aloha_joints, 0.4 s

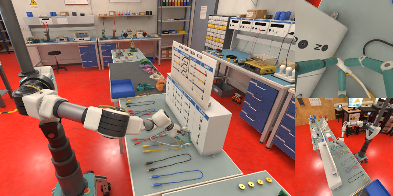R joints 89 38 -124 88 41 -41 -92, 784 -234 857, 61 -3 -79, -79 5 -61, 15, tips 0 -20 200, 10 1 196, -11 2 197. Torso joints 398. Base. Camera 334 -926 1619, 24 85 -48, 96 -28 -1
[1.549, 0.666, -2.164, 1.536, 0.709, -0.720, -1.607, 0.08, 0.000, -0.020, 0.200, 0.010, 0.001, 0.196, -0.011, 0.002, 0.197, 0.398, 0.000, 0.000, 0.000]

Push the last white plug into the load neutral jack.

[1.535, 0.626, -2.162, 1.453, 0.749, -0.683, -1.642, 0.00, 0.000, -0.020, 0.200, -0.007, 0.000, 0.191, 0.006, -0.001, 0.191, 0.398, 0.000, 0.000, 0.000]
